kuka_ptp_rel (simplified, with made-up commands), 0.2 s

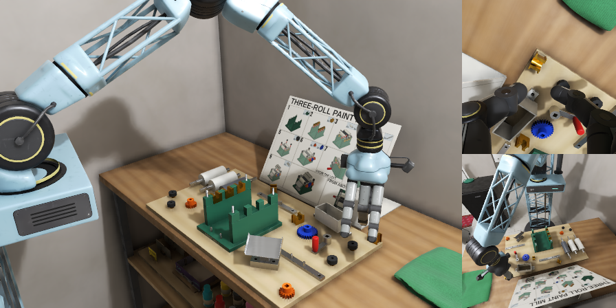R joints -4 58 -32 84 36 48 98, 799 -216 99, 0 -1 -100, -75 -66 0, 31, tips 0 -28 176, 30 122 159, 0 26 178, -30 125 157. Torso joints 577. Base. Camera 84 -971 720, 39 83 -41, 89 -45 -6

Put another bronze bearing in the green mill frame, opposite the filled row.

PTP_REL {A1 0.66, A2 3.19, A3 -1.26, A4 -3.69, A5 2.15, A6 1.90, A7 7.98}
GRIP(30.7)
